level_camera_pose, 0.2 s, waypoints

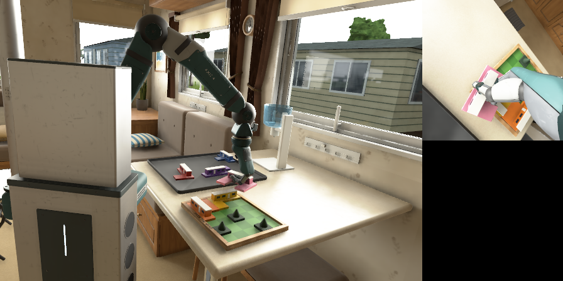R 108 363 922, -35 80 49, 48 60 -64, 0, tips 60 46 113, 21 42 117, 5 43 114. Base. Camera 449, 2 25 97, 100 -7 0
R527591481465580549548560436000t500500500i500500500m500500500 B500500500

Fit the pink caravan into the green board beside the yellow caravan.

R530591469475580555534560428000t495504500i500499499
